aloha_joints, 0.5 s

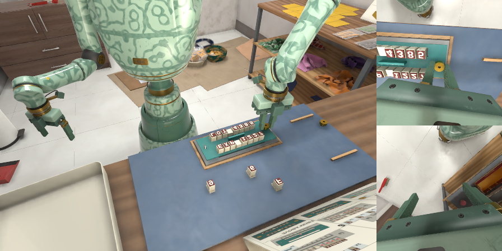R joints 6 -1 12 101 134 127 123, 366 -303 2, 0 0 -100, 0 100 0, 110. L joints 4 92 -51 116 -130 51 -134, 241 463 57, 0 0 -100, -38 92 0, 22. Torso joints 375. Base. Camera 829 349 585, -70 -19 -69, -22 97 -5
[0.073, 1.608, -0.886, 2.023, -2.276, 0.884, -2.337, 0.20, 0.099, -0.018, 0.211, 1.765, 2.341, 2.208, 2.145, 1.00, 0.375, 0.000, 0.000, 0.000]

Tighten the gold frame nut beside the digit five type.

[0.055, 1.607, -0.868, 2.028, -2.279, 0.892, -2.847, 0.15, 0.098, -0.018, 0.211, 1.766, 2.341, 2.208, 2.145, 1.00, 0.375, 0.000, 0.000, 0.000]
